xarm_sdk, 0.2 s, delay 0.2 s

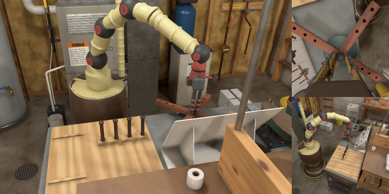R 650 255 88, 0 0 -100, -88 48 0, 34. Base. Camera 1447 -495 793, -73 44 -52, 51 86 1
arm.set_servo_cartesian([650.4, 255.4, 88.1, 180.0, -0.1, -118.5])
arm.set_gripper_position(218)
base.move(0.0, 0.0, 0.0)

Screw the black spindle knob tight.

arm.set_servo_cartesian([650.0, 254.6, 88.2, 180.0, -0.1, -144.2])
arm.set_gripper_position(316)
base.move(0.2, 0.0, 0.0)
